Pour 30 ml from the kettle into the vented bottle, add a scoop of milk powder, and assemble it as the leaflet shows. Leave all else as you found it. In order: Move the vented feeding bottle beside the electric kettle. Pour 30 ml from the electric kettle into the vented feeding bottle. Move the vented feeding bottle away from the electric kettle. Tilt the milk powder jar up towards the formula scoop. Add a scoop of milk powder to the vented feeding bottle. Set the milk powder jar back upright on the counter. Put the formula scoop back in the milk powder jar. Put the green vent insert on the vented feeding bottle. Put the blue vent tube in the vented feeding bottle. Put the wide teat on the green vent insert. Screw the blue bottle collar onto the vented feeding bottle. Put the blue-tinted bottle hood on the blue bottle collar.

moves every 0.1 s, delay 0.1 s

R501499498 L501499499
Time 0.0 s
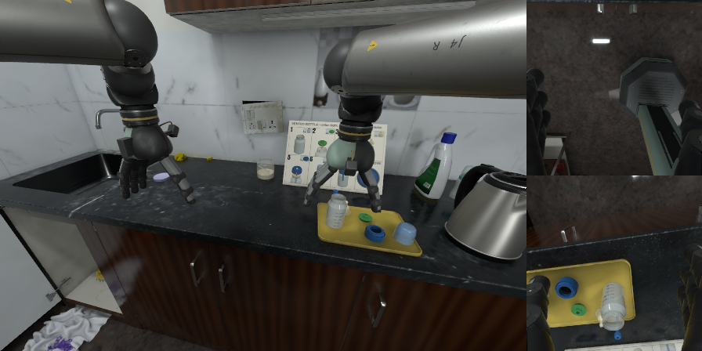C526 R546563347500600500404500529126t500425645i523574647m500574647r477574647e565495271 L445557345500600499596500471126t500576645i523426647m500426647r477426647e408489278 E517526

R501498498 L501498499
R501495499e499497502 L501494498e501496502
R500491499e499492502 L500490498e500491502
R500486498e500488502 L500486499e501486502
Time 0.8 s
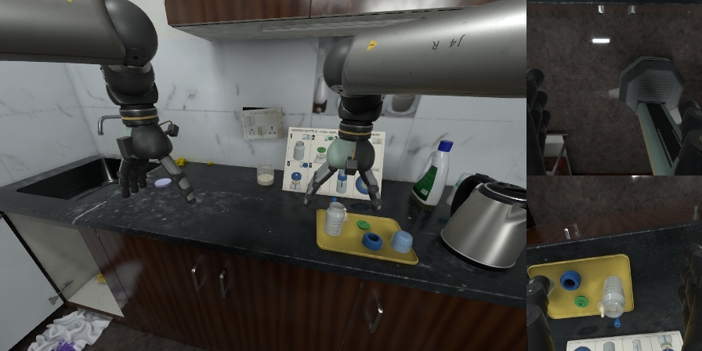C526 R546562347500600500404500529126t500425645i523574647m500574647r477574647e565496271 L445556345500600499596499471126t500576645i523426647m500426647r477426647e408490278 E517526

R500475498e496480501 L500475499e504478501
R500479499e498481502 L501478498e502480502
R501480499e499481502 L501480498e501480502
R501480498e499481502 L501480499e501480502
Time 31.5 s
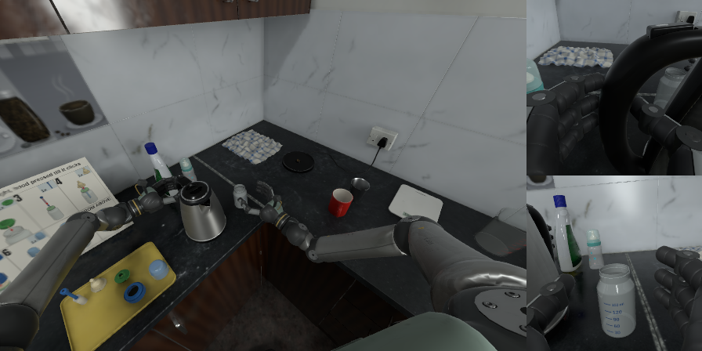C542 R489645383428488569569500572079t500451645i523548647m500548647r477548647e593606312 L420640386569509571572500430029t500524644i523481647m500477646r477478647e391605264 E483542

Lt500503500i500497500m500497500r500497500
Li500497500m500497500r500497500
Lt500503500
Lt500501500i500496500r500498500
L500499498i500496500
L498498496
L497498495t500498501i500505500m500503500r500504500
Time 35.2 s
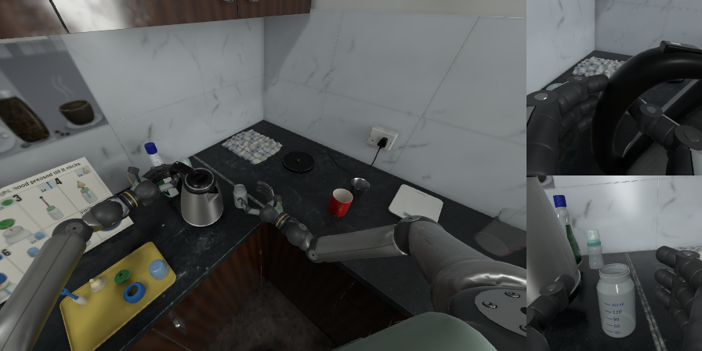C542 R489645383428488569569500572079t500451645i523548647m500548647r477548647e594606312 L417621386544509589590501456026t500521644i523486645m500478647r477473648e391618245 E483542

L500481499502485505500
L500481499502485505500
L501481500502485505500t500467483i500511496m500522492r500531488
L501482500502484506500
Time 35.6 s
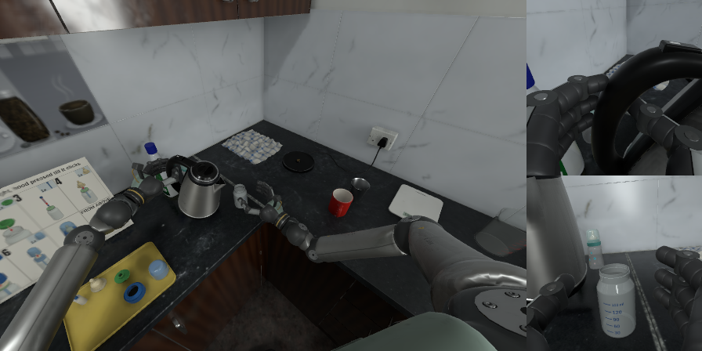C542 R489645383428488568569500572079t500451645i523548647m500548647r477548647e594606312 L416615386524509597596514475026t500521644i523486645m500478647r477474648e393621242 E483542

L500481500502484506500
L500481500501485505500
L500481500501485506500
L501482500501486506500
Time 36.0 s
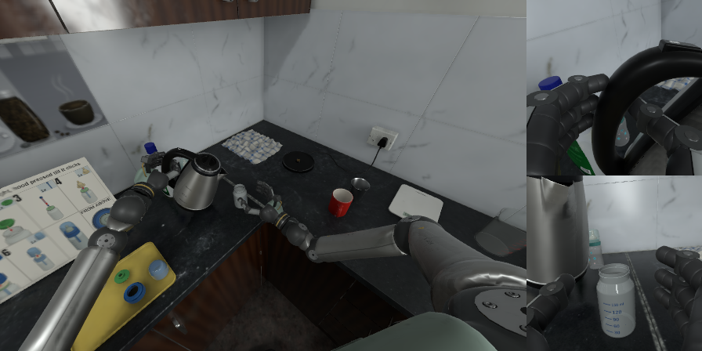C542 R489645383428488569569500572079t500451645i523548647m500548647r477548647e593606312 L415609387500508600596527498026t500522644i523486645m500478647r477474647e399625242 E483542

L506482500500489508500
L511483500499493510500e506497516
L518484500499497513500e502494515
L522485500499500514500
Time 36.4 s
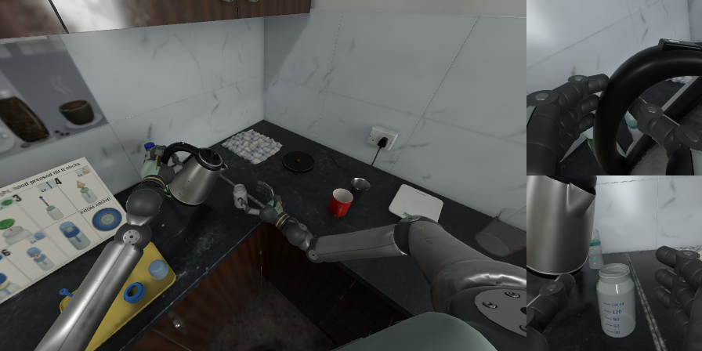C542 R489645383428488569569500572079t500451645i523548647m500548647r477548647e593606311 L418603388484508598589544511025t500522645i523486645m500479647r477475647e404626247 E483542

L524487500499501515500
L524490500499501515500i500510496r500528489
L523492500499500515500
L521493500499500515500
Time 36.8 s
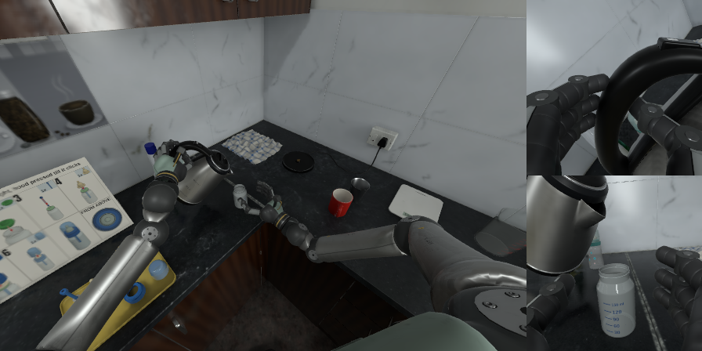C542 R489645383428488569569500572079t500451645i523548647m500548647r477548647e593606311 L428600389483507598575566508025t500523645i523487645m500480647r477477647e404624253 E483542

L518495498499500516500
L516495498499500516500
L513496498499500513500i500510497m500519493r500524491e500493511
L510496499500500510500
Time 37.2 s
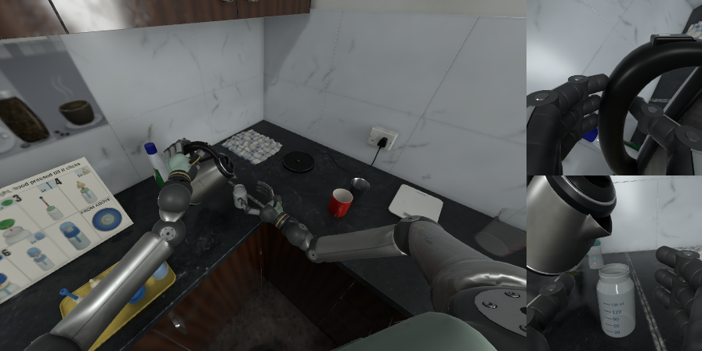C542 R489645383428488569569500572079t500451645i523548647m500548647r477548647e593606311 L437599389482505598555583506024t500523645i523486646m500481646r477480646e406621259 E483542

L505497498500500506500
L502496498
hold
L500496497500500500500
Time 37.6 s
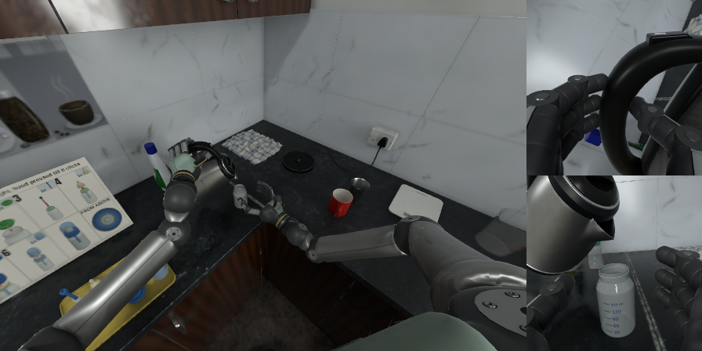C542 R489645383428488569569500572079t500451645i523548647m500548647r477548647e593606311 L438599389482504598550586506024t500523645i523486646m500481646r477481646e406620260 E483542

Lt500465482i500511496m500518493r500520492
hold
hold
L500497498
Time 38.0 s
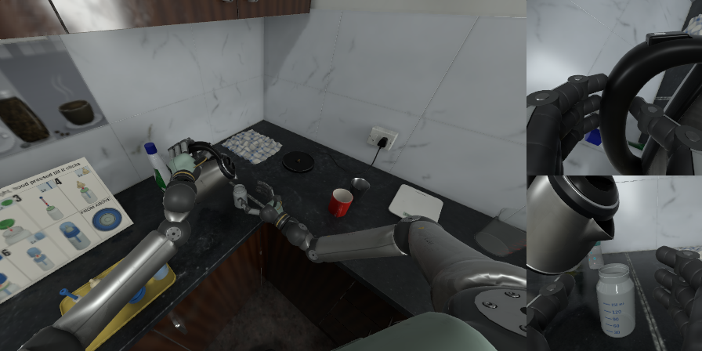C542 R489645383428488569569500572079t500451645i523548647m500548647r477548647e593606311 L438599389482505598550586505024t500523645i523486646m500481646r477481646e406620260 E483542

hold
hold
L500496498501500501500
hold
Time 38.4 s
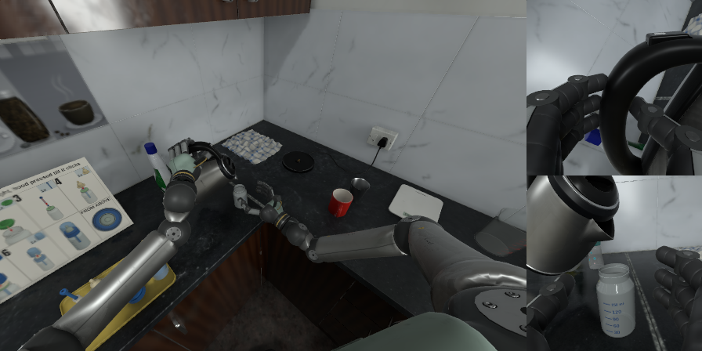C542 R489645383428488569569500572079t500451645i523548647m500548647r477548647e593606311 L438599389482504598550587505024t500523645i523486646m500481646r477481646e406620260 E483542

hold
hold
hold
hold
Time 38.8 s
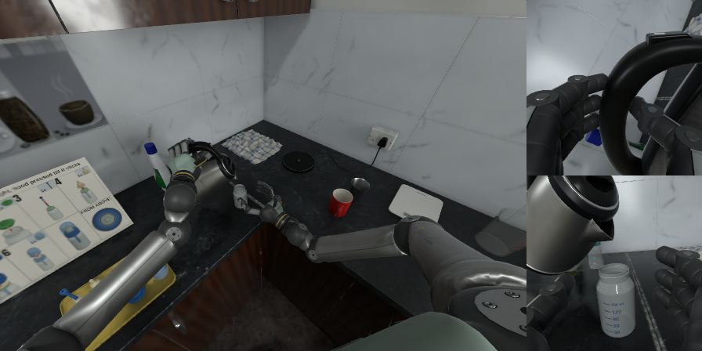C542 R489645383428488569569500572079t500451645i523548647m500548647r477548647e593606311 L438599389482504598550587506024t500523645i523486646m500481646r477481646e406620260 E483542

hold
L500497498500500500500
hold
L500496498
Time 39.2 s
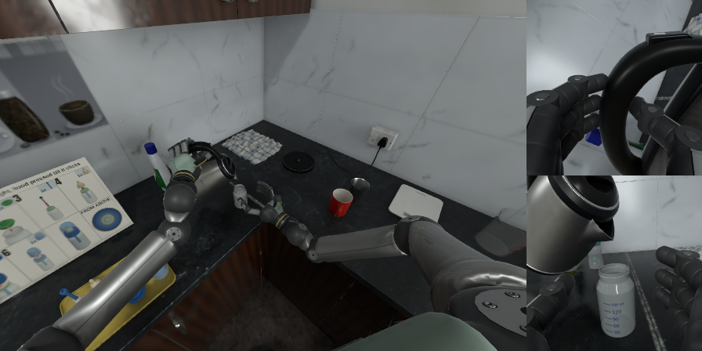C542 R489645383428488569569500572079t500451645i523548647m500548647r477548647e593606311 L438599389482504598550587505024t500523645i523486646m500481646r477481646e406620260 E483542

hold
hold
hold
hold
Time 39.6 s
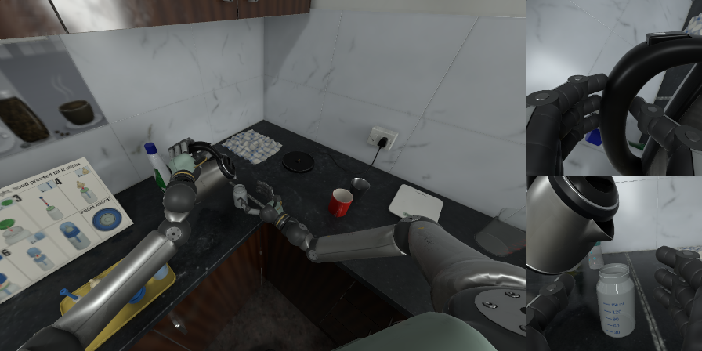C542 R489645383428488569569500572079t500451645i523548647m500548647r477548647e593606311 L438599389482504598550587505024t500523645i523486646m500481646r477481646e406620260 E483542

hold
hold
hold
hold
